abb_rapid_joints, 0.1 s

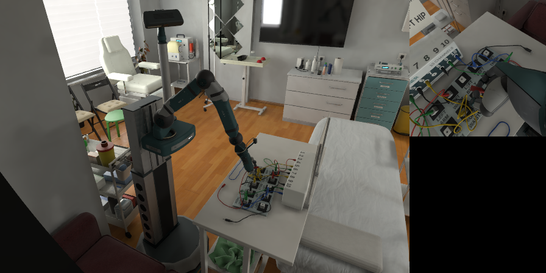R joints -19 40 119 -4 98, 548 206 997, 20 70 -68, 41 -69 -59, 1, tips 18 35 106, 19 56 107, 7 45 63. Torso joints 796. Base. Camera 1026 -962 1915, -51 71 -49, 82 57 -3
MoveAbsJ [-19.4,39.7,118.9,-4.3,98.2], vmax, fine, tool0;
g_MoveTo 0.5;
Set_thumb [17.6,35.0,105.7];
Set_index [18.7,56.2,107.3];
Set_middle [6.5,45.0,63.2];
Set_torso [795.5];
Set_base [0.0,0.0,0.0];

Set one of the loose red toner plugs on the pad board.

MoveAbsJ [-22.4,43.2,106.3,6.6,116.6], vmax, fine, tool0;
g_MoveTo 0.0;
Set_thumb [18.7,46.1,100.2];
Set_index [20.6,45.9,101.1];
Set_middle [6.5,45.0,63.7];
